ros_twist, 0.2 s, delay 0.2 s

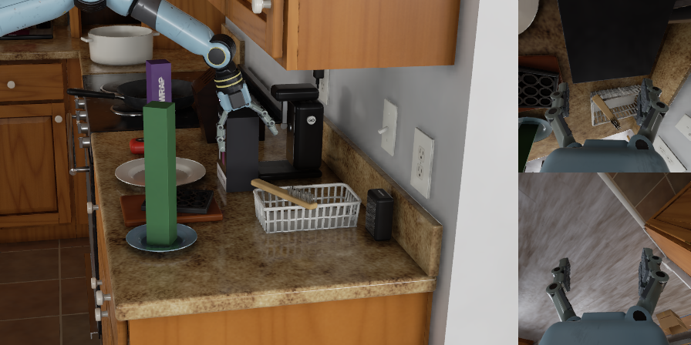R 516 -241 862, 0 0 -100, 0 100 0, 104. L 531 693 1057, 22 21 -95, 67 67 30, 104. Camera 1584 -949 1676, -50 80 -34, 85 53 2

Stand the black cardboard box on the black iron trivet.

right_twist: {linear: {x: 0.000, y: 0.000, z: 0.000}, angular: {x: 0.00, y: 0.00, z: 0.00}}
right_gripper: {position: 0.104}
left_twist: {linear: {x: -0.071, y: 0.070, z: -0.001}, angular: {x: 0.00, y: 0.00, z: 0.00}}
left_gripper: {position: 0.104}
